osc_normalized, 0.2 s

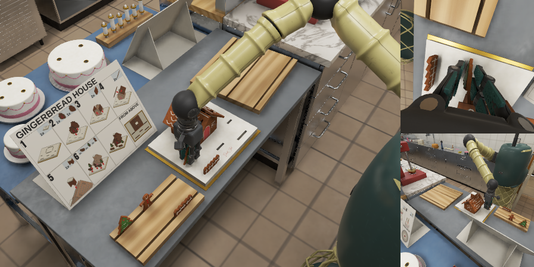R 677 187 58, -1 0 -100, 99 14 -1, 24. Camera 65 692 1082, 48 -44 -76, -68 -73 -1

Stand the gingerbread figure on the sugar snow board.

[-0.003, 0.002, 0.066, 0.000, 0.000, 0.000, 0.57]
